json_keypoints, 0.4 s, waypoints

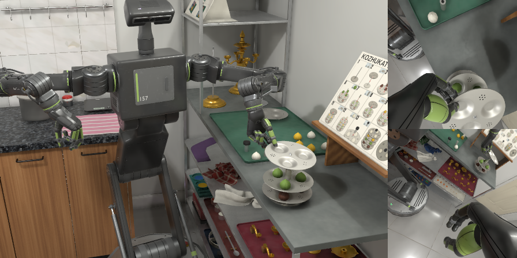R 279 -379 223, -7 -22 -97, 26 94 -23, 18, tips 15 31 124, 23 63 126, 6 63 125, -10 40 66, -21 39 60. L 505 288 182, 87 10 -49, 49 -4 87, 0, tips 17 -43 122, 25 -55 125, 5 -54 124, -10 -43 56, -22 -42 51. Base. Camera 1650 -538 800, -84 38 -37, 42 91 -1
{"right": {"points": [287.0, -352.8, 339.7, 273.9, -396.6, 227.2, 283.7, -361.3, 218.5], "thumb": [15.0, 30.6, 124.4], "index": [23.3, 63.4, 125.7], "middle": [6.1, 63.1, 125.3], "ring": [-10.1, 40.4, 66.0], "little": [-21.1, 39.0, 59.7]}, "left": {"points": [400.7, 276.8, 240.2, 509.9, 287.8, 190.6, 500.0, 288.7, 173.2], "thumb": [16.8, -42.7, 122.3], "index": [24.6, -55.0, 124.9], "middle": [5.3, -54.0, 124.2], "ring": [-10.3, -42.9, 56.0], "little": [-22.0, -42.1, 50.5]}, "base": [0.0, 0.0, 0.000]}

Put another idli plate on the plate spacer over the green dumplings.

{"right": {"points": [286.3, -352.1, 340.0, 273.5, -396.0, 227.4, 283.1, -360.8, 218.9], "thumb": [14.9, 31.5, 124.4], "middle": [6.0, 62.8, 125.1], "ring": [-10.2, 40.7, 65.9], "little": [-20.8, 39.0, 59.6]}, "left": {"points": [389.9, 283.1, 212.4, 505.8, 291.2, 180.9, 498.9, 292.7, 162.2], "thumb": [16.9, -64.8, 110.3], "index": [20.9, -42.6, 119.5], "middle": [5.1, -45.4, 119.9], "ring": [-9.7, -41.7, 56.5], "little": [-21.4, -41.7, 50.8]}, "base": [0.0, 0.1, 0.000]}
